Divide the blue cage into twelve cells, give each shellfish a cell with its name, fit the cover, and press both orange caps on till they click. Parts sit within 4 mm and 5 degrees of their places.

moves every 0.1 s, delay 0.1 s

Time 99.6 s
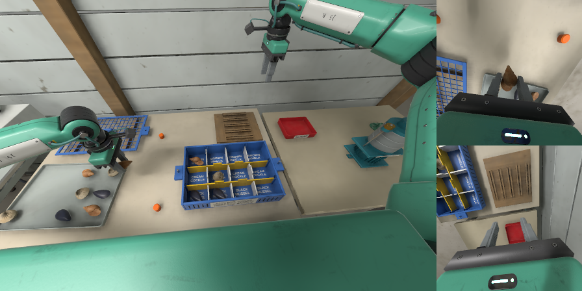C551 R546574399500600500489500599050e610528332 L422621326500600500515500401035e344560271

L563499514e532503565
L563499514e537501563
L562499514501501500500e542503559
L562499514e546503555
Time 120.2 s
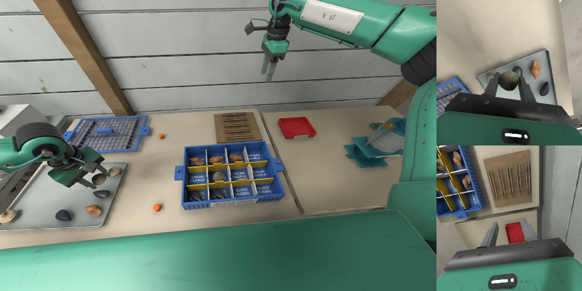C551 R546574399500600500489500599050e610528332 L405622310500600500449500414042e339559250

L566500507500505500500
L566500507500505499500
L566499508501504499500e534504575
L566499507500504500500e543504575
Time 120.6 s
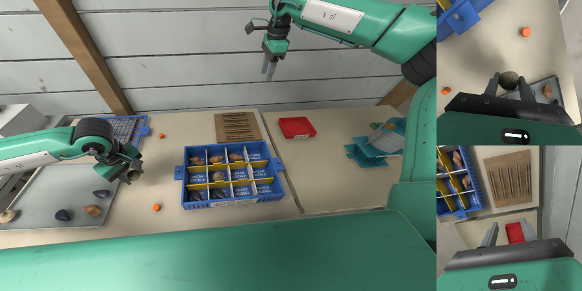C551 R546574399500600500489500599050e610528332 L434621314500600500443500418042e350561283

L566499507500505500500e551504571
L567500507500505499500e555503564
L566499507501505499500
L566499507501504499500
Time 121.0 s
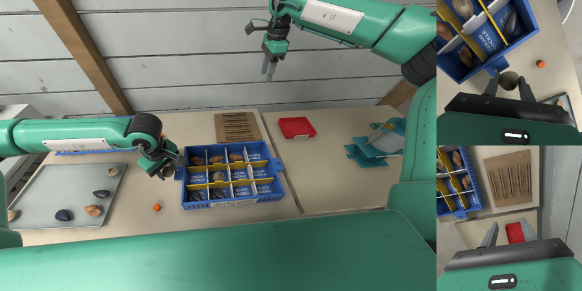C551 R546574399500600500489500599050e610528331 L463621317499600499438499422042e374562313

L566499507500504499500
L566500507500505499500
L565500507500505499500
L565499507500505500500
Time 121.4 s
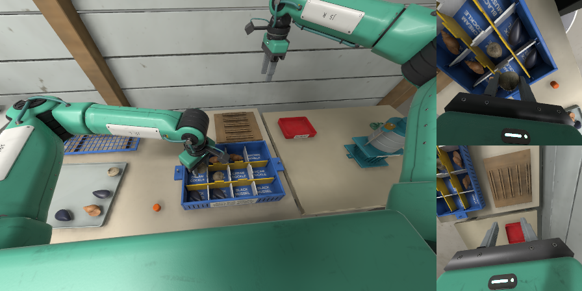C551 R546574399500600500489500599050e610528331 L495620321500600499432499427042e403564329

L564500507501504500500
L557504507501504499500
L545509506500503499500
L525517503500502499500
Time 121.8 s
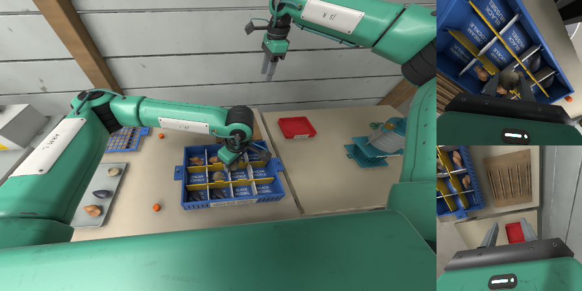C551 R546574399500600500489500599050e610528331 L518621324499600500428499430042e428565335

L508526501
L500531501
L499533500
L498532500
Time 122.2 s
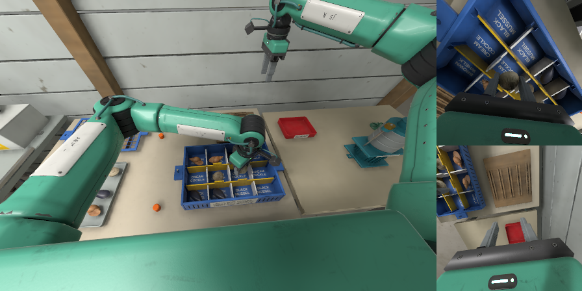C551 R546574399500600500489500599050e610528331 L523634325500600500427499431042e431572334

L499528500
L499519500
L499511499500500500510
L499505499
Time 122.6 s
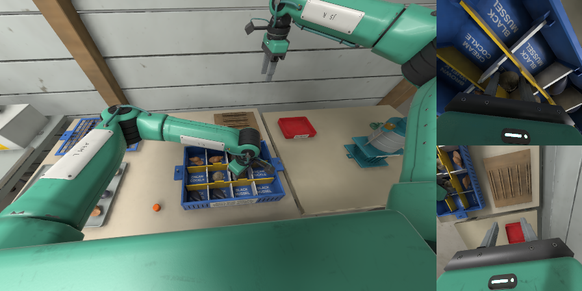C551 R546574399500600500489500599050e610528331 L523643325500600499427499431042e431577333

hold
hold
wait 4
L498501499
hold
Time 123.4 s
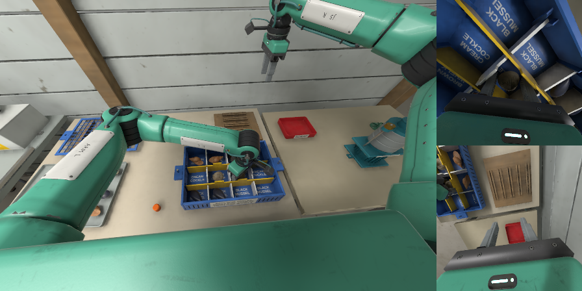C551 R546574399500600500489500599050e610528331 L522643325500600500427499431052e431577333

hold
L500500499
hold
L500499499
L499492499
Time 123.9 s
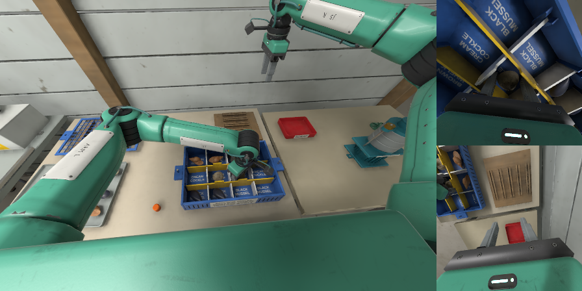C551 R546574399500600500489500599050e610528331 L522643325500600500427499431052e431577333

L499482499
L500467499
L499457498
L494459497
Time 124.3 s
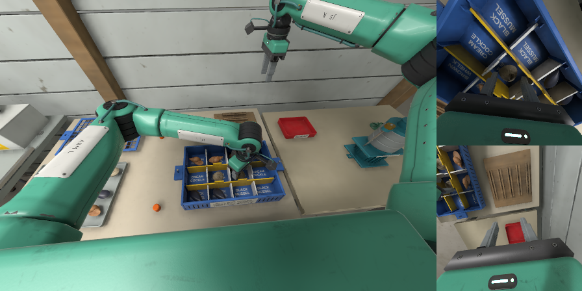C551 R546574399500600500489500599050e610528331 L522630325500600500427500431052e430570335

L487468496500499500500
L469480491500497500500
L451490487500495500500
L440497485500494500500
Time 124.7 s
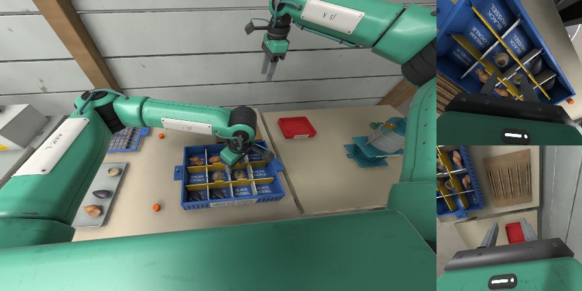C551 R546574399500600500489500599050e610528331 L509620321500600500430500428052e417564333

L437501484500493500500
L437503483500493500500
L437503483500494500500
L437503483500494501500e437496465
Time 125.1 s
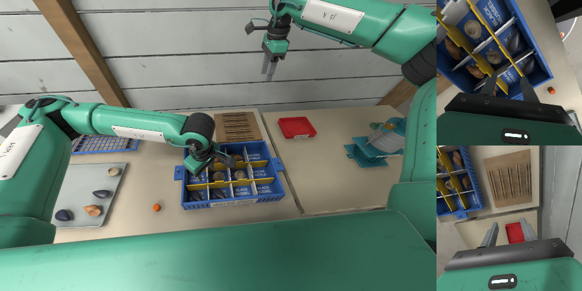C551 R546574399500600500489500599050e610528331 L482620315501600500438501422052e389564323

L437503483499494501500e438495458
L437503483499494501500e438497450
L437503485500493500500e439497440
L437503493500493500500
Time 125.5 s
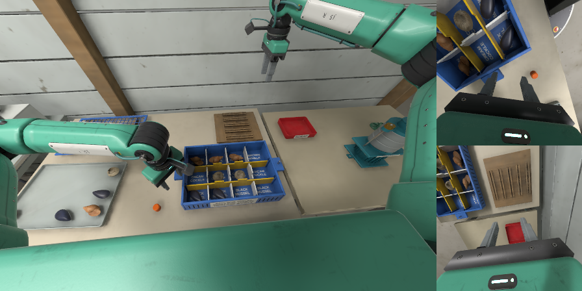C551 R546574399500600500489500599050e610528331 L451621307501600500447501415052e362563300

L437503500500494501500
L435502499500494501500
L433502494500494501500
L432502486500494500500
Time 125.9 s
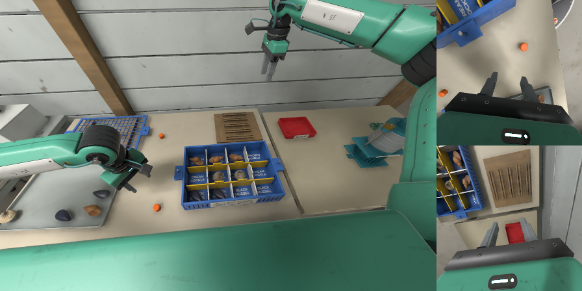C551 R546574399500600500489500599050e610528331 L426622307500600500454500411052e343561266

L433502479500493500500
L437503473500493501500
L443504470500494501500
L452508473500495501500e506493431
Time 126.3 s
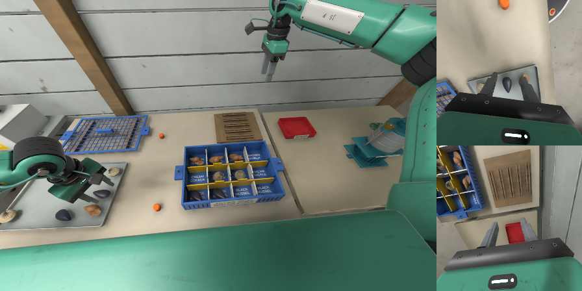C551 R546574399500600500489500599050e610528332 L398623296501600500463501407052e339556225

L461513479499495501500e507497451
L477518488
L492521496500499500500
L498518499
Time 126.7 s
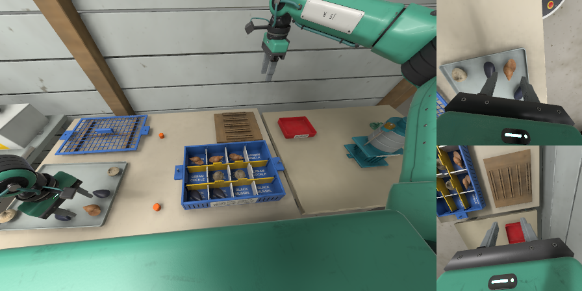C551 R546573399500600500489500599050e610528332 L387629290500600500467500406052e341555212

L500511499
hold
hold
hold
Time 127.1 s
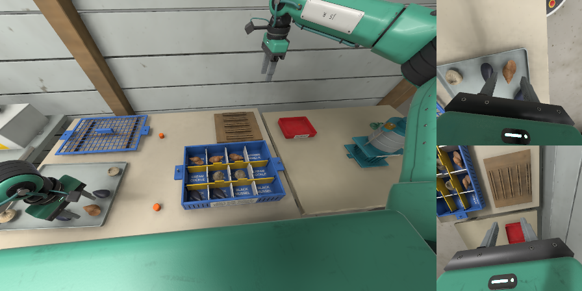C551 R546573399500600500489500599050e610528332 L387632290500600500467500406052e341555213

hold
hold
L502501500
hold
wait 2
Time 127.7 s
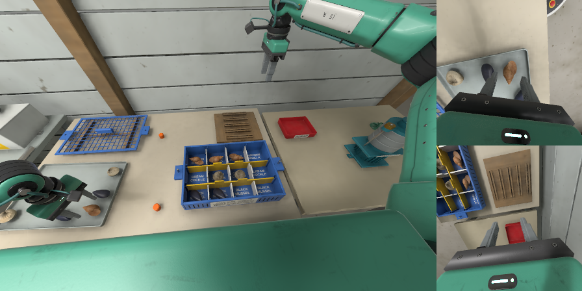C551 R546573399500600500489500599050e610528332 L387632290500600500467500406052e341555213

L500508498
L499516498500501501500
L499522499
L500524499
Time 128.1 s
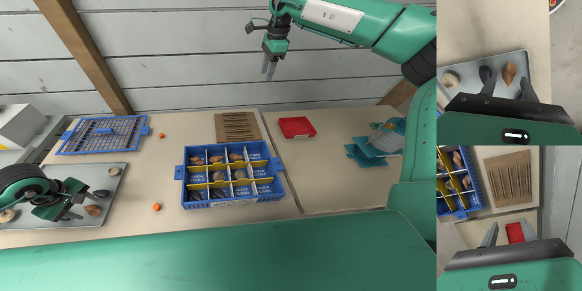C551 R546573399500600500489500599050e610528332 L387639290499600499466499406052e340555215

L500518499
L500510499
L500504499
hold
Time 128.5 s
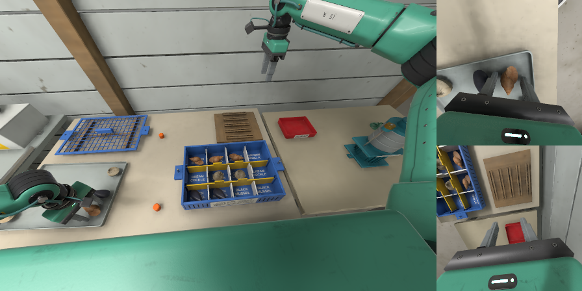C551 R546573399500600500489500599050e610528332 L387643290499600500466499406052e340555217

hold
L501501500501500500478
hold
L500500499500500500500
hold
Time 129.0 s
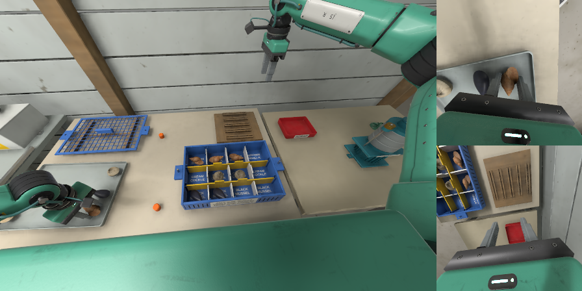C551 R546573399500600500489500599050e610528332 L387643290499600500466500406035e340555217

hold
L501501499500500500494
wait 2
L500491499
L501480499
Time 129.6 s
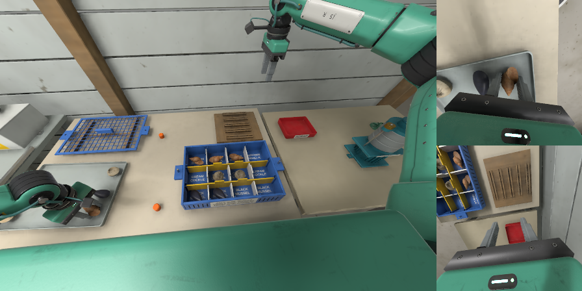C551 R546573399500600500489500599050e610528332 L387643290500600500466500406034e340555217

L503466500
L508455503
L522459511
L537471520
